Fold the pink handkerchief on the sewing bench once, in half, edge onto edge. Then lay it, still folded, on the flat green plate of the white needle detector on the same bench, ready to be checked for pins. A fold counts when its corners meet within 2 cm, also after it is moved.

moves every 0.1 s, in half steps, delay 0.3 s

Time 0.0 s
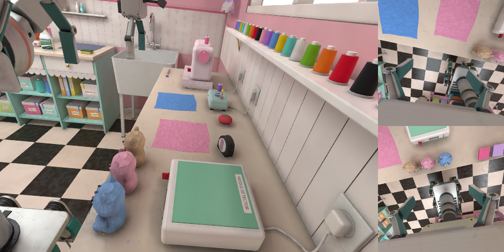C531 R441528332500600500497500400144e417472252 L455539434500600500497500400144e385484479

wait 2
L499500504
L498500512
L497498520499500497500
L496498530e478508514
L493498538497502497500e471508515
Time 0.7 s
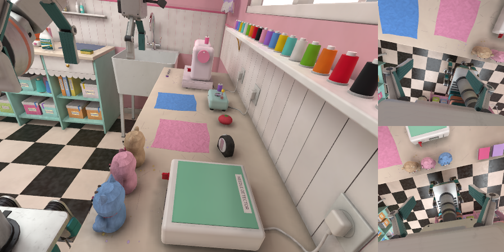C531 R441528332500600500497500400144e417472252 L455539434500600500497500400144e385484479

L490498545497502497500e466510518
L490500554497502497500e462516523
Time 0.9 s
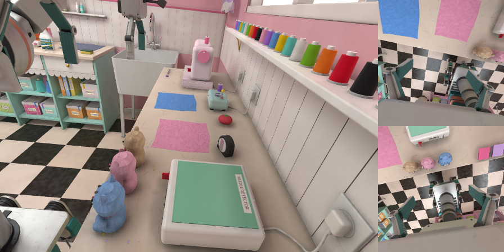C531 R441528332500600500497500400144e417472252 L455539435500600500497500400144e384484479

L487502561496502494500e459522526
L486506565496504494500e454528528
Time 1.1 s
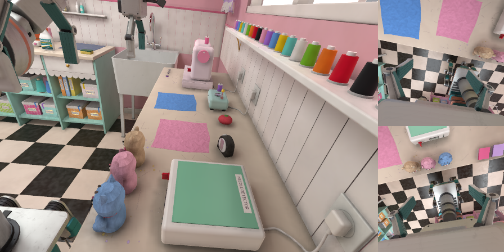C531 R441528332500600500497500400144e417472252 L455538438501600499497499400144e382485481

L481510567494506494500e451534530
L479514567493508495500e453540532
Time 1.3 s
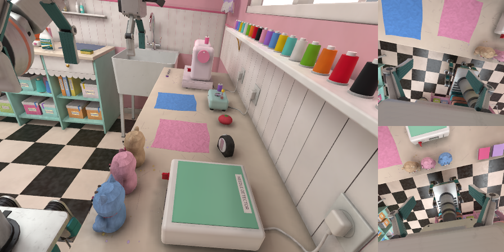C531 R441528332500600500497500400144e417472252 L454538442502600498496498400144e379486482

L478520569491510495500e455548533
L479526567489512494500e455554533
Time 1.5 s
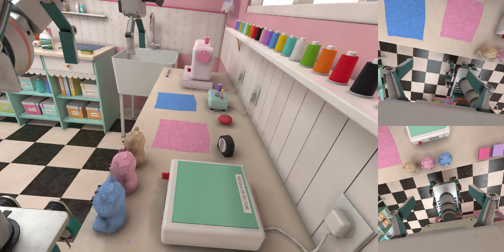C531 R441528332500600500497500400144e417472252 L453539447504600496495496400144e375489485

L479534560489514494500e457560532
L481542553487518493500e464566530
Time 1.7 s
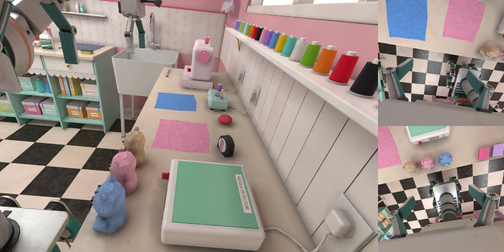C531 R441528332500600500497500400144e417472252 L451540453506600494493494400144e371492488

L484548545487520493500e471572528
L487556538487524493500e476576526
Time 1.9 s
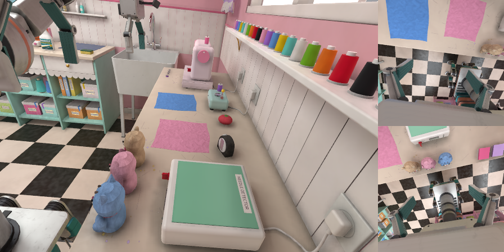C531 R441528332500600500497500400144e417472252 L449541459507599491490491401144e367497491

L493560525486528493500e488582523
L500564513486532493500e495582520
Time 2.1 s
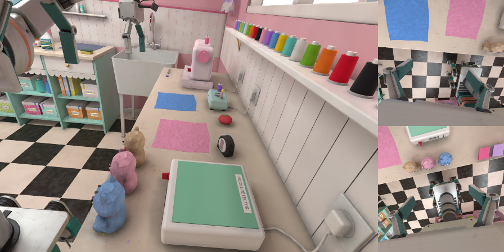C531 R441528332500600500497500400144e417472252 L448544463509599487485488402144e363502493

L506566500486536493500e509586516
L513568488488538492500e519582511
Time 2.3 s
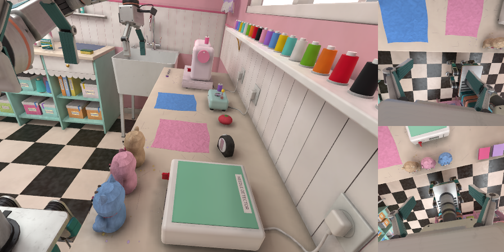C531 R441528332500600500497500400144e417472252 L447549467510598482479484404144e361509496

L519568477488542492500e529582508
L526568469491542490500e541576504
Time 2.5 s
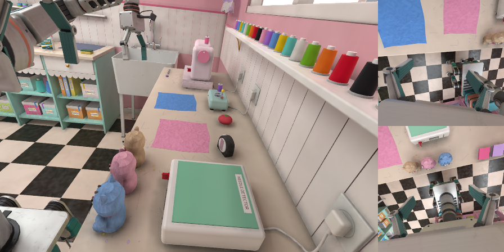C531 R441528332500600500497500400144e417472252 L446554469510597476470481407144e360516498

L533564461494544492500e549574500
L537560456497544490500e560566493
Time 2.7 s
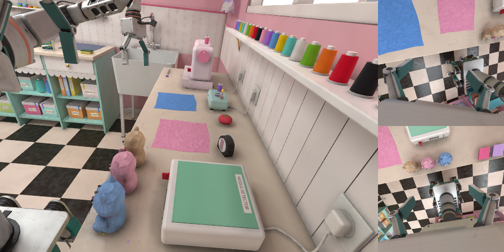C531 R441528332500600500497500400144e417472252 L447559468510595471460477411144e362523499

L543556451501546492500e565558489
L544552448503546492500e569546486
